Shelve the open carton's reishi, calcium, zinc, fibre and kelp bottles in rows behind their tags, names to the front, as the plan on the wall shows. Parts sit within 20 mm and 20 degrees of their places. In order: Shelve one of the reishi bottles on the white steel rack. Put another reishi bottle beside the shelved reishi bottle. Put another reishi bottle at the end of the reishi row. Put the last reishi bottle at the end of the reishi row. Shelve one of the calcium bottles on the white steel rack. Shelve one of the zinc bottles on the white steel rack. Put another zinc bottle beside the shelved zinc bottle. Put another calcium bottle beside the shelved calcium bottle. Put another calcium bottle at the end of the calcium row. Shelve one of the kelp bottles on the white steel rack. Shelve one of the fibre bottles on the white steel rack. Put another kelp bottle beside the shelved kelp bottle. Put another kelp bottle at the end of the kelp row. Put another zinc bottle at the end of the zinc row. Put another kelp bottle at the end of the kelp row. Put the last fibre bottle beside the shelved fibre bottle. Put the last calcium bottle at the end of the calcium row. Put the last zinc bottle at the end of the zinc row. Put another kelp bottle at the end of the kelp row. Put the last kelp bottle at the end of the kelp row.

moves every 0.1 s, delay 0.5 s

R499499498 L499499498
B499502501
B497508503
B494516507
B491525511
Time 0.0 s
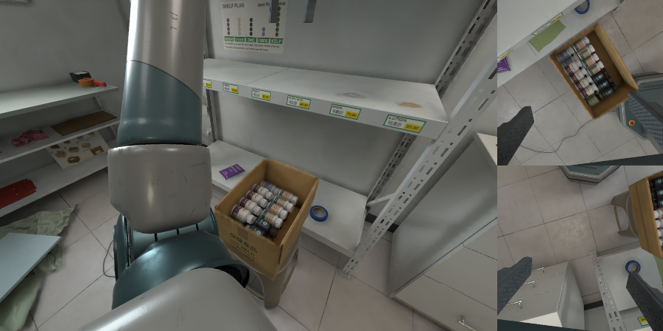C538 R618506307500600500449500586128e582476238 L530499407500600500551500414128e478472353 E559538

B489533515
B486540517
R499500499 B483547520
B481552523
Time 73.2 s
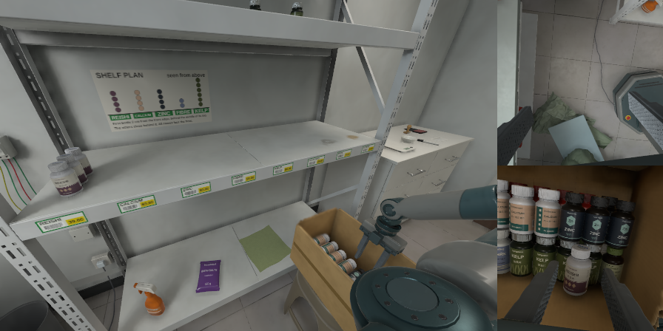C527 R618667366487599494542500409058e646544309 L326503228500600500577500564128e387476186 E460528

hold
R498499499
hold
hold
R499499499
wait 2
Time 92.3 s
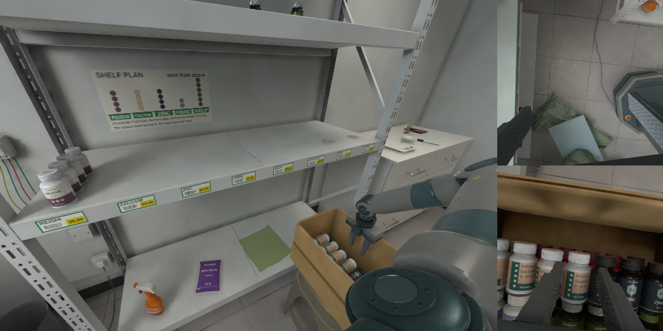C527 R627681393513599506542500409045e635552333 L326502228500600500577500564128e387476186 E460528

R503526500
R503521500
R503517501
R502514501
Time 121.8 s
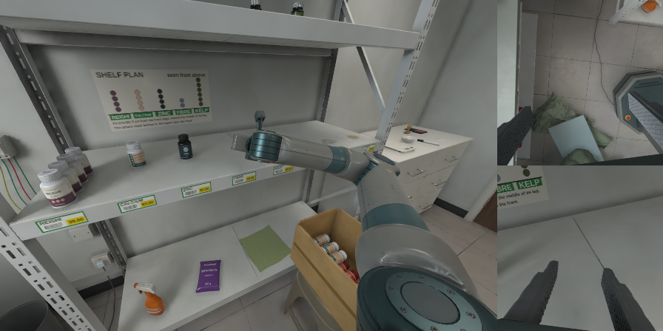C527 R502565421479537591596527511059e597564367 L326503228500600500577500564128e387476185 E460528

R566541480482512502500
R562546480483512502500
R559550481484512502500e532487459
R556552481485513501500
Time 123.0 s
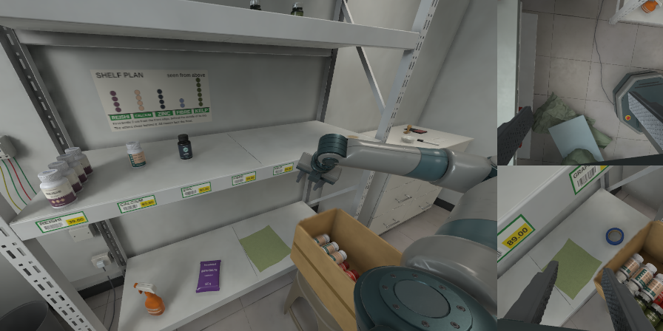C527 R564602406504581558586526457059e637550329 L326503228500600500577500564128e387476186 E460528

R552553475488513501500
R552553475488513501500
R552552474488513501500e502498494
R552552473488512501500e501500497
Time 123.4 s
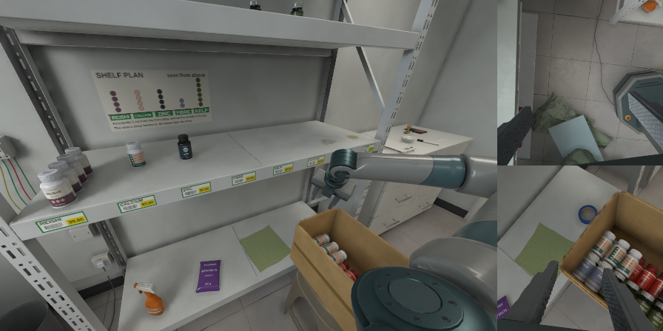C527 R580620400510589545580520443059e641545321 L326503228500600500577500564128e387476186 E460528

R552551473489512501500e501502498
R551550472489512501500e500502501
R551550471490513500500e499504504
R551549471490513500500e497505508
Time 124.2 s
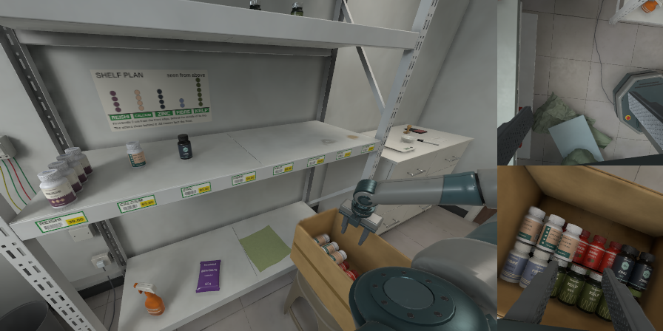C527 R612654384516597516561504421059e644543315 L326502228500600500577500564128e387476186 E460528

R524521485496506499500
R514512491
hold
hold
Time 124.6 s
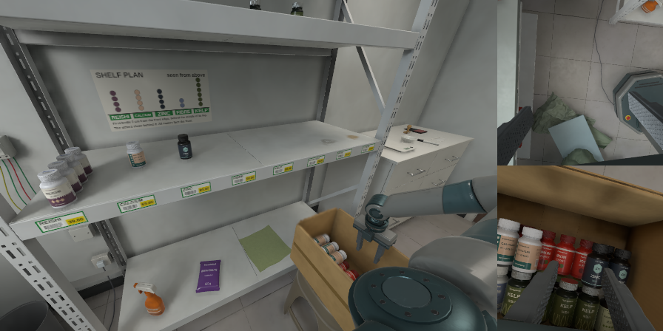C527 R628670376517599504549495413059e643545317 L326502228500600500577500564128e387476186 E460528

hold
hold
hold
R500498499
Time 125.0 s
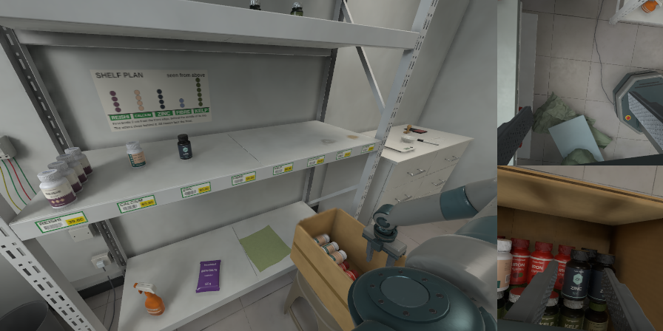C527 R636679370517598497543490410059e642547320 L326502228500600500577500564128e387476186 E460528

R500504499500500500485
R501513499499500500500
R502526499
R503538500498499500500
R504545499498499499500
R504546499498498499500
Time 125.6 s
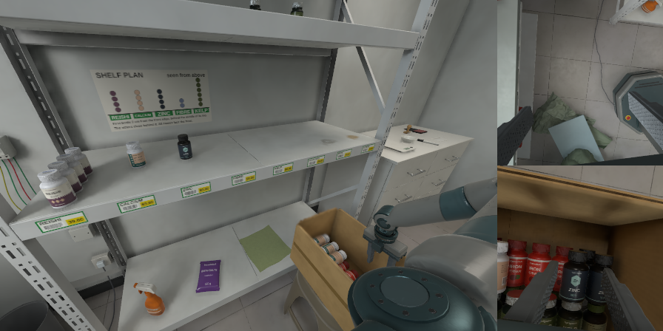C527 R637679370518598497542490410059e642547320 L326502228500600500577500564128e387476186 E460528

R505542498
R505535498
R505529497
R505525498
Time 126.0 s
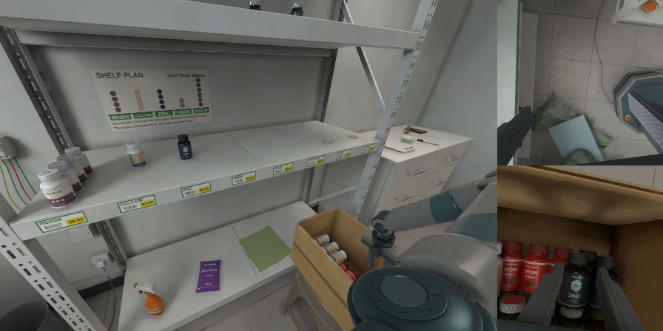C527 R637688370517598495543488410044e639550325 L326503228500600500577500564128e387476186 E460528

R504522498
R504519499500500500500
R503514499
hold
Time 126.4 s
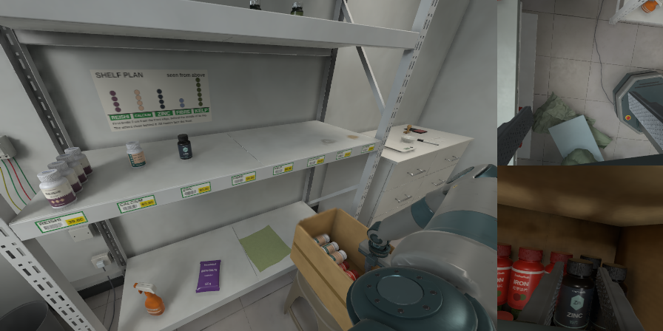C527 R639701370518598494544486411044e633558335 L326502228500600500577500564128e387476186 E460528

hold
hold
hold
R500499499500500500460
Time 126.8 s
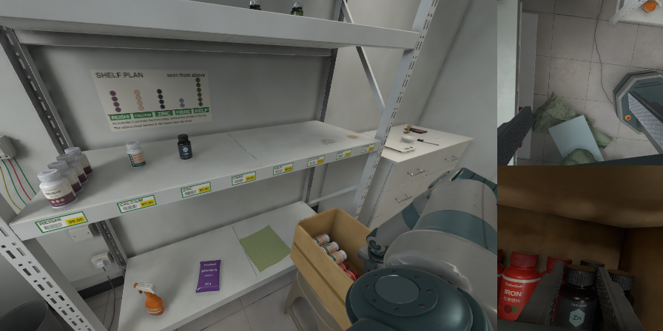C527 R640708369518598494544486411044e629563340 L326502228500600500577500564128e387476186 E460528

R500499499500500500460
R500499499500500500461
hold
R500498499
R500496499
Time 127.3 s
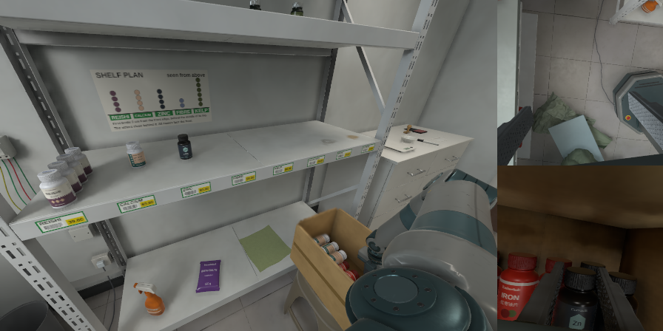C527 R641710369518598494544486411044e628565341 L326502228500600500577500564128e387476186 E460528

R500491499
R500484499
R500477499
R500470499
R500468499
R500470499
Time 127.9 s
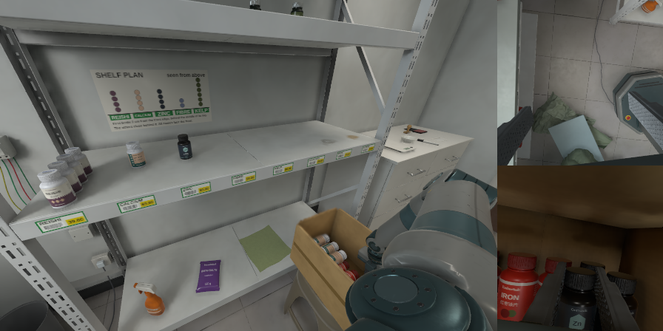C527 R641710369518598494544486411037e628565341 L326502228500600500577500564128e387476186 E460528

R500477499
R499486500
hold
hold
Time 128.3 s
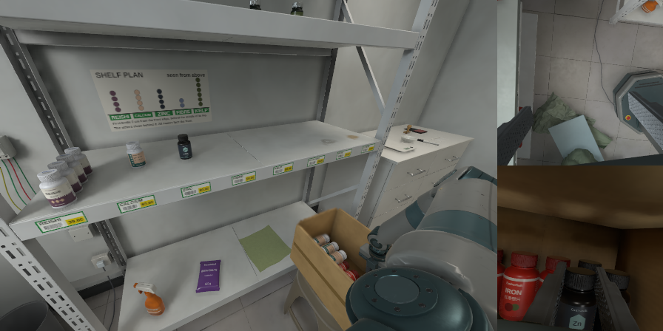C527 R641704369518598494544486411037e631561338 L326502228500600500577500564128e387476186 E460528

R500498499
hold
hold
hold
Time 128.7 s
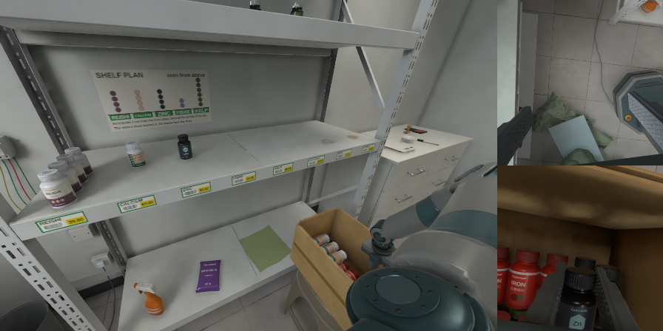C527 R641696369518598494544486411037e635556333 L326502228500600500577500564128e387476186 E460528

hold
R499498498
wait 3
R493491504501498500500
R486482509502496501500
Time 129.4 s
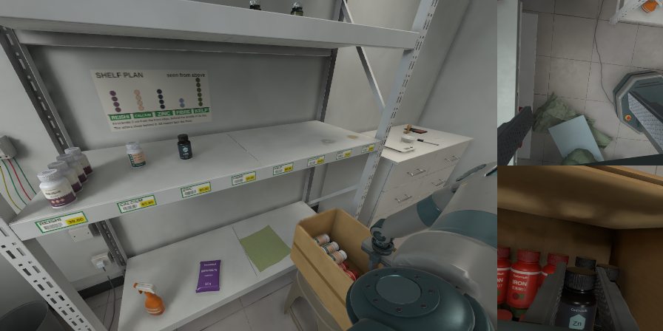C527 R641696369518598494544486411037e635555333 L326502228500600500577500564128e387476186 E460528

R477471515504494501500
R469462520505492501500
R462454524506491501500
R458449527507489501500
R456445528508488501500e510486480
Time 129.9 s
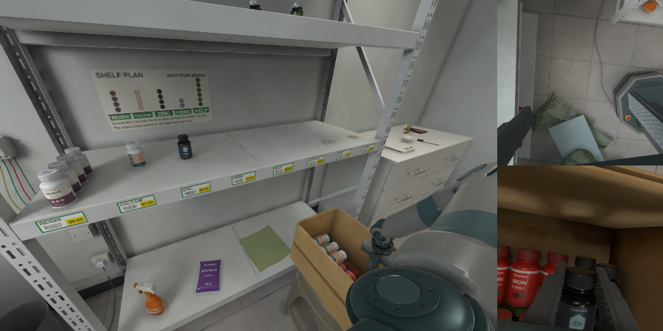C527 R640695369518598494544486411037e635555332 L326502228500600500577500564128e387476186 E460528

R454443528509488501500e508489483
R453442527510488501500e508492483
R453442526510488500500
R452442525511488500500
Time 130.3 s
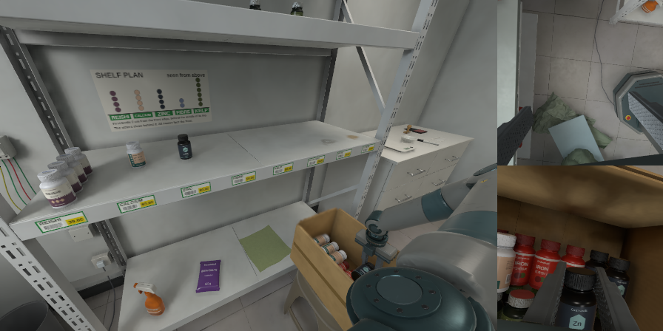C527 R631685375518598500551491414037e638550328 L326502228500600500577500564128e387476186 E460528

R451442524511488500500
R450442523511488500500
R449442522511488500500e501501499
R449442521512488500500e500505502
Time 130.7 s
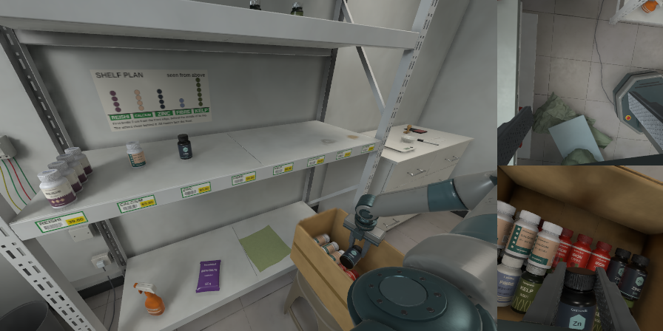C527 R617668384516598511561498421037e641546322 L326502228500600500577500564128e387476186 E460528

R449442520512488500500
R449442518512488500500
R449441518512488500500
R449440517513489501500
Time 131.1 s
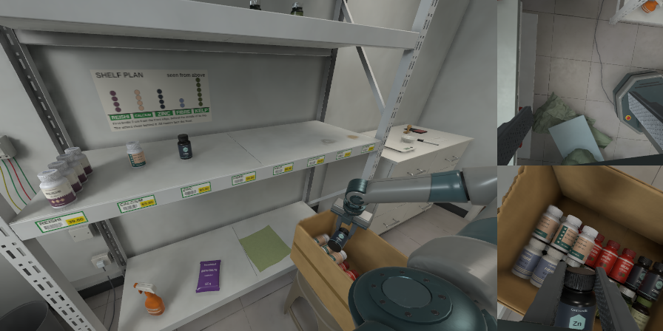C527 R602650392514596524571507430037e642544320 L326502228500600500577500564128e387476186 E460528

R449440516513489501500
R448440515514488501500
R449439514514488500500e486512524
R448439514514488500500e485515527
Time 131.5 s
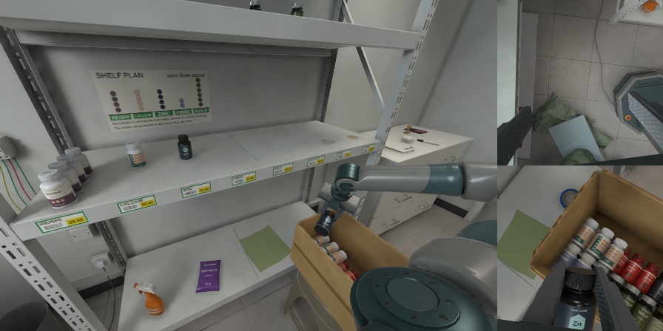C527 R586633399511592538580515442037e641546321 L326503228500600500577500564128e387476186 E460528

R448439513514488500500
R448438513514488500500
R448438511515488500500
R447439511515488500500
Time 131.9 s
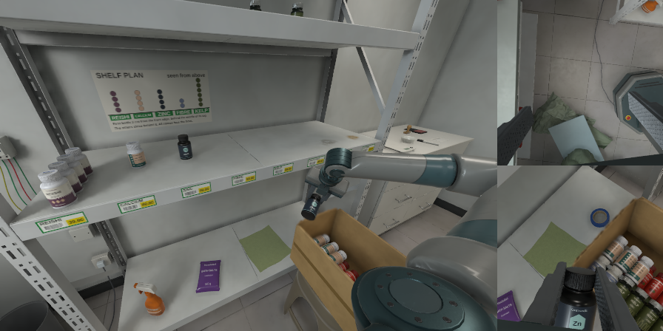C527 R570614404505586551586522455037e639548325 L326503228500600500577500564128e387476185 E460528

R446440510516489500500
R444441510516489500500
R442443509517489500500
R439446509518489499500
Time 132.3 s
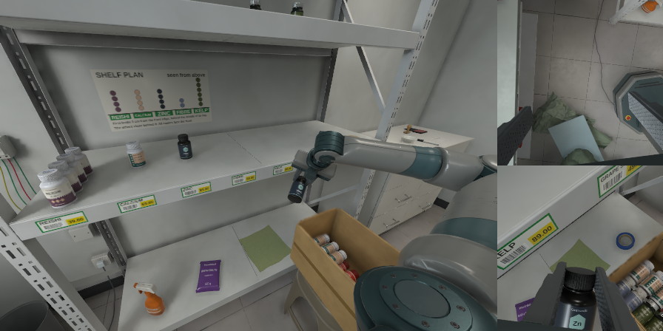C527 R553595409497577563591528470037e634552334 L326502228500600500577500564128e387476186 E460528

R436449509520489499500
R432456509521489498500e445508541
R429462509522490498500
R426469508523491498500
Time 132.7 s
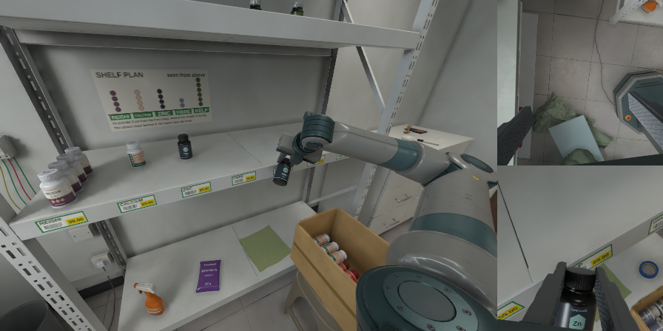C527 R536576412489566574594531487037e624556346 L326502228500600500577500564128e387476186 E460528

R424475507523492497500
R423480506523493497500
R423484504523494496500
R423486502523495496500
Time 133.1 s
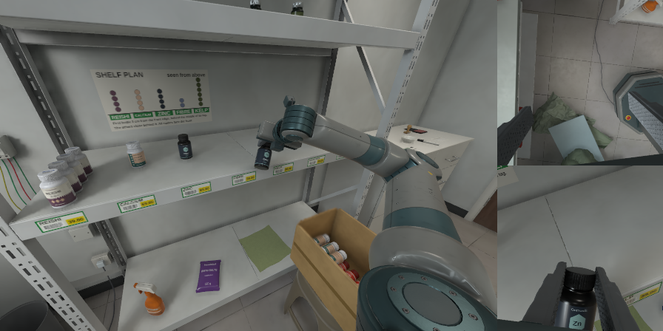C527 R517560416480550584595530505037e609559360 L326502228500600500577500564128e387476186 E460528

R423488499523496495500
R423492498522498495500
R424496497522499495500e428515510
R427503498521499496500e435515506
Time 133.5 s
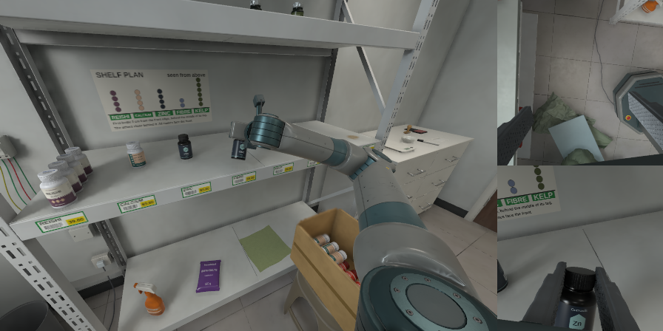C527 R493552419473530592595524520037e589563371 L326503228500600500577500564128e387476185 E460528

R434510500519499496500
R447519504515499497500
R462525507510500497500
R477525508
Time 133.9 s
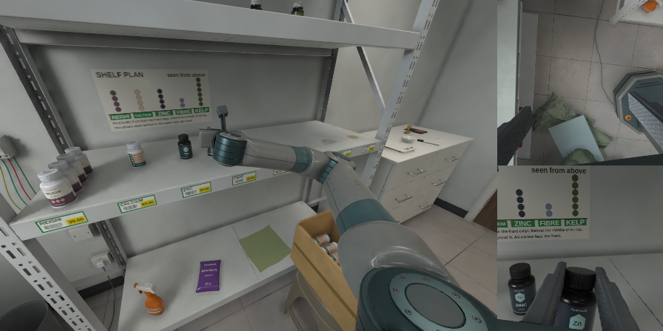C527 R469549420470509595595513528037e567568377 L326503228500600500577500564128e388476185 E460528

R489521507
R496514505
hold
hold
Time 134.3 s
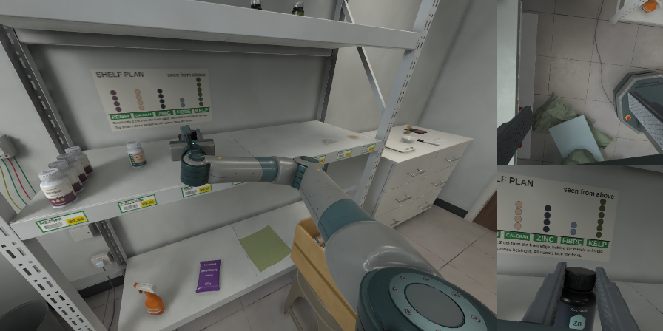C527 R447551420470490595595502530037e548573379 L326503228500600500577500564128e388476185 E460528

hold
hold
hold
hold
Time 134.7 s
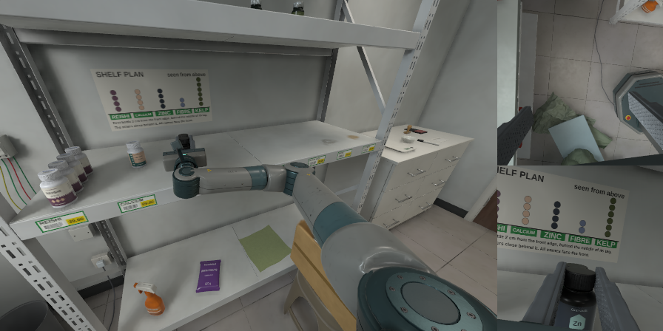C527 R441558422470486594595499530037e544577378 L326502228500600500577500564128e388476185 E460528

hold
R503499500
hold
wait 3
R501499499501500500513
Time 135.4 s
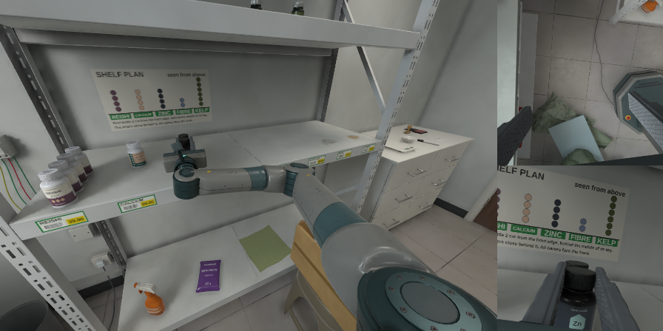C527 R441559423470486594595499530037e544578378 L326502228500600500577500564128e388476185 E460528

hold
R501499500
hold
R502498498
R505494490
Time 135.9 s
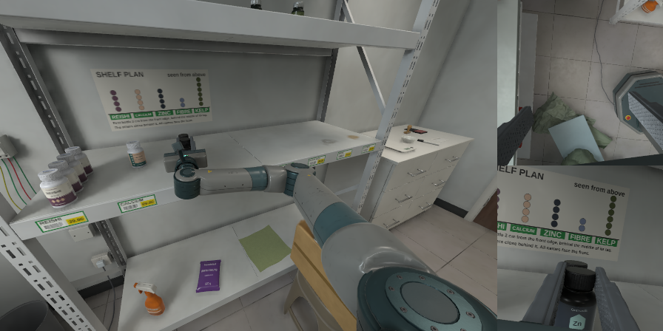C527 R441559423470486594595499530037e544578378 L326502228500600500577500564128e388476185 E460528

R508490481
R513486474499499501500
R520486473497499501500
R532488480494498502500
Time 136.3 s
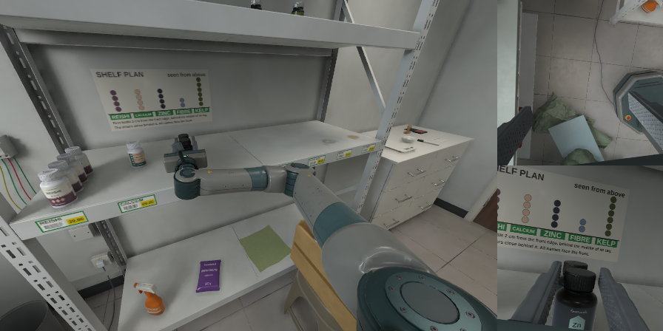C527 R441559423470486594595499530050e544578378 L326502228500600500577500564128e388476185 E460528

R544493489491498502500
R558499500487499503500
R568505507484500504500
R574510512481502504500e571484491
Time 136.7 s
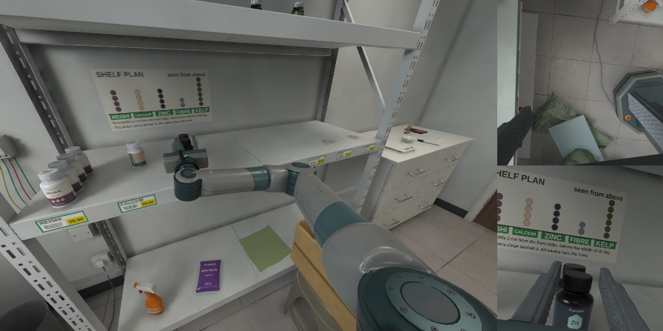C527 R444556417469486594595500531050e545577378 L326502228500600500577500564128e388476185 E460528

R577513514479505504500e571483488
R578514513478507504500
R578516511478509504512
R579517509478510504500
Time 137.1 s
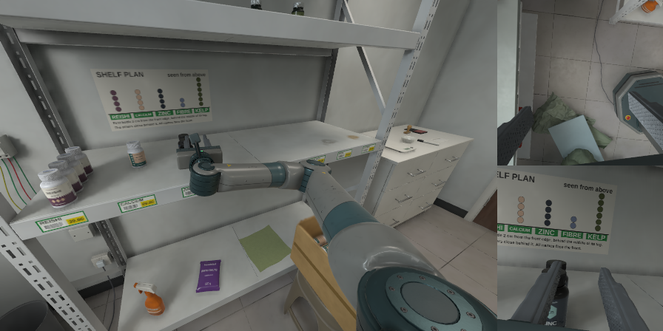C527 R457555414468495595595505532050e555575378 L326502228500600500577500564128e388476185 E460528

R579518506477511504500
R580519502477511504500
R579520497478512504500
R579521493479512504500
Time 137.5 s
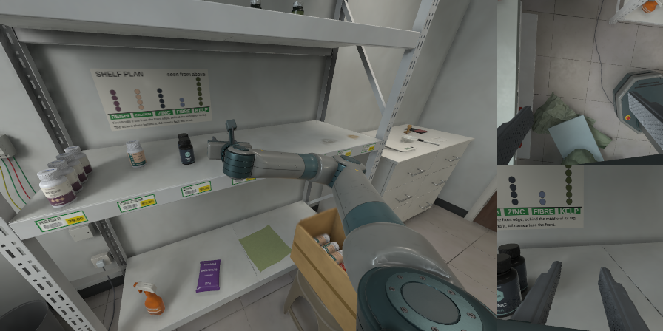C527 R481558419472515595595516526050e577570375 L326502228500600500577500564128e388476186 E460528

R577523489479513504500
R576526485480513504500
R574529483481513505500
R572534482481513504500
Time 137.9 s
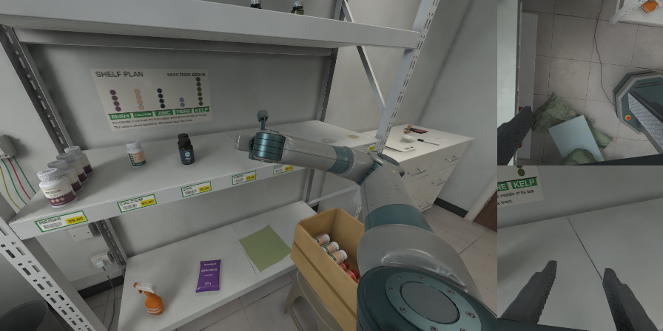C527 R505565421481537591596525510062e597565367 L326502228500600500577500564128e387476186 E460528

R569540483482513504500
R564547487482514504500
R560553492483514504500
R556557497483514504500
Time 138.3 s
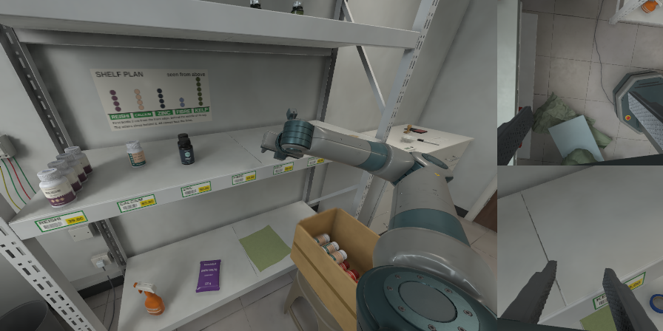C527 R529572418491555583595529491062e615559355 L326502228500600500577500564128e387476186 E460528

R553560500483514504500
R551561502484514503500
R549562503485514503500e507498490
R548563504485514503500
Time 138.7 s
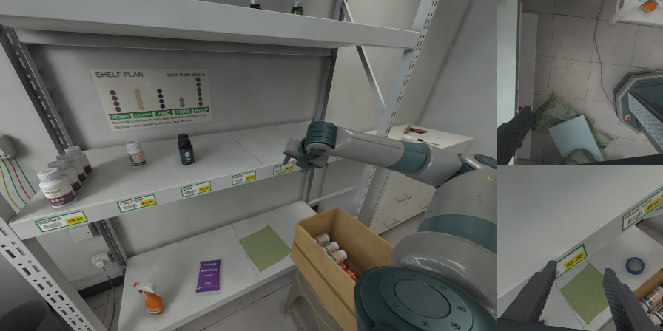C527 R551586414499570571591530472062e629553340 L326502228500600500577500564128e387476186 E460528

R546563504486514504500
R546563504486514504500
R545563503487514503500
R545563503487514503500
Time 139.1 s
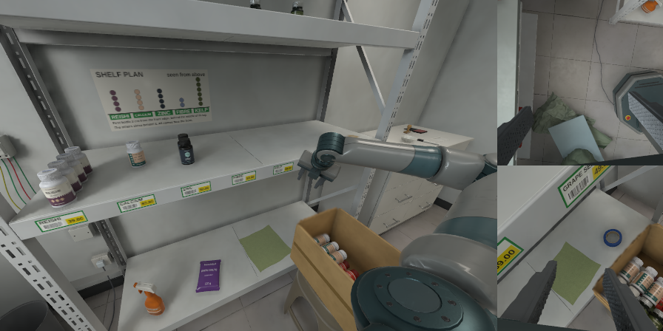C527 R567605414506582557584527453062e635549332 L326502228500600500577500564128e387476186 E460528

R544564502487514503500
R544564502488514503500
R543564501488514503500
R543564501489514502500
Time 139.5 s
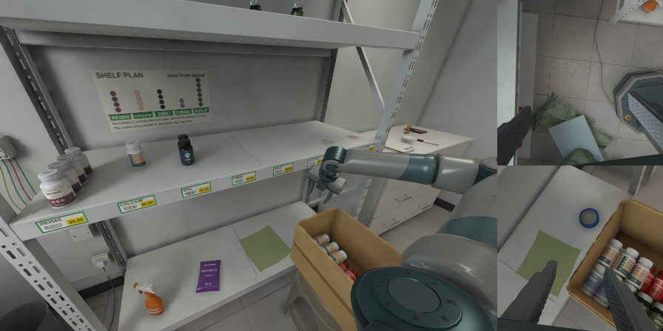C527 R582626416510590542575521437062e636550330 L326503228500600500577500564128e387476186 E460528

R542563500490514502500
R539559499491514502500
R536554499492513501500
R531546499493511501500
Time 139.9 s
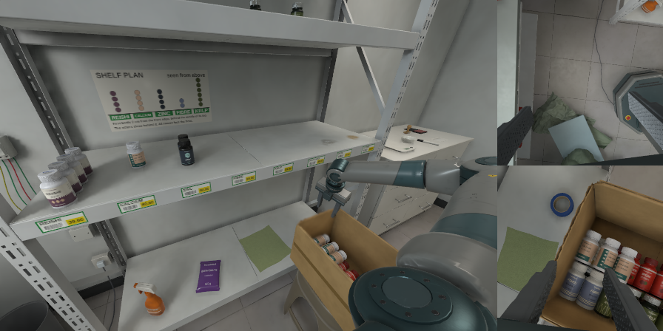C527 R595647417512596527563514424062e634551333 L326503228500600500577500564128e387476186 E460528

R524536499495509500500
R515523499497506500500
hold
hold
